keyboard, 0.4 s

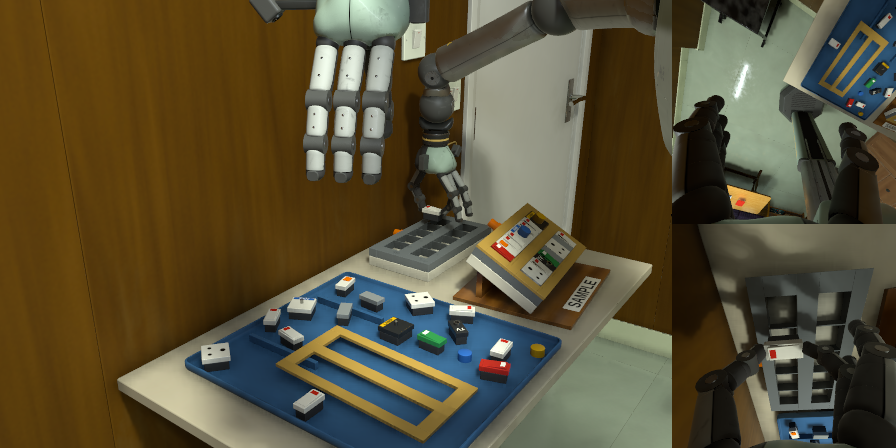R 211 512 1457, 0 100 -1, 78 0 -62, 39, tips 0 -29 144, 23 78 144, 0 27 146, -23 78 144. L 23 142 585, 0 100 0, 28 0 96, 126, tips 0 76 145, 23 -74 147, 0 -74 147, -23 -74 147. Base. Camera 598, -1 35 94, 100 2 0

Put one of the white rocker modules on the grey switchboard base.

R> a1 f13 e2 x15
